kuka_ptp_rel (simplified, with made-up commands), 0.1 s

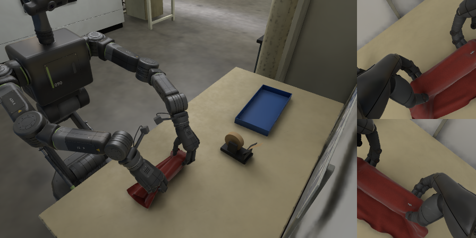R joints 87 11 -74 41 71 -60 25, 723 -83 859, -12 17 -98, 99 13 -10, 39, tips 16 16 125, 24 70 125, 8 69 127, -10 43 56, -22 42 51. L joints 87 9 -71 39 68 -60 25, 723 67 861, -12 -17 -98, -99 14 10, 38, tips 18 -12 125, 24 -67 126, 7 -65 127, -10 -43 56, -22 -42 51. Torso joints 223. Base. Camera 1103 -429 1592, -48 60 -64, 78 63 0

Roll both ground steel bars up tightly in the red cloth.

R: PTP_REL {A1 -0.40, A2 2.94, A3 -2.48, A4 6.27, A5 -1.32, A6 1.42, A7 4.74}
R: GRIP(23.7)
L: PTP_REL {A1 -0.62, A2 3.07, A3 -2.53, A4 6.62, A5 -1.37, A6 1.15, A7 4.89}
L: GRIP(23.6)
